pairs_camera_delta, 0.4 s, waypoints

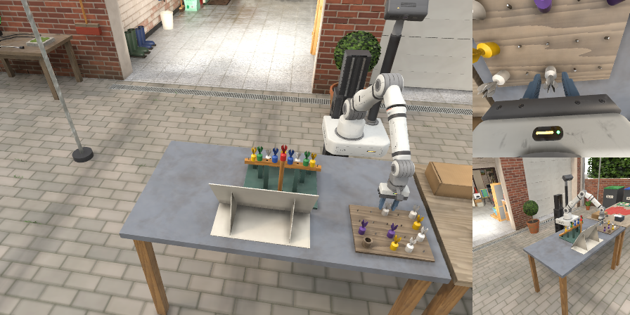R 665 218 1434, 1 78 62, -99 -9 13, 42. Base. Camera 1126, -1 -78 -62

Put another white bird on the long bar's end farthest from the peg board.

position x=+0 y=+21 z=+18 rotation rx=-0.1 ry=+0.0 rz=+0.0 | base forward=+0 left=+0 turn_left=+0.0
